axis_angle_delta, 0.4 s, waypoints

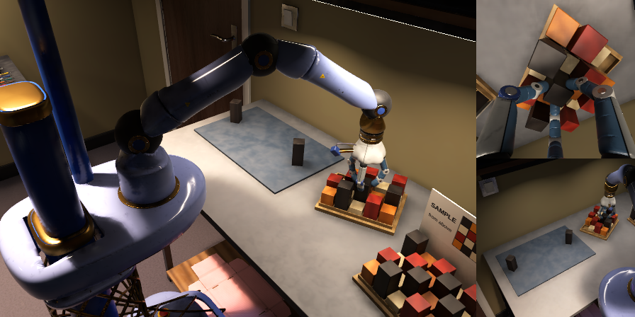R 581 -288 100, 4 0 -100, 92 40 3, 36, tips 0 -21 145, 24 13 146, -26 13 146. Base. Camera -239 -808 817, 49 67 -57, 80 -60 -2

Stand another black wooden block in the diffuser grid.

position: 0.0 0.0 0.0; gripper: 4.6; thumb: 0.0 -0.9 0.1; index: 0.6 0.4 0.0; middle: -0.6 0.4 0.0
base: 0.0 0.0 0.0
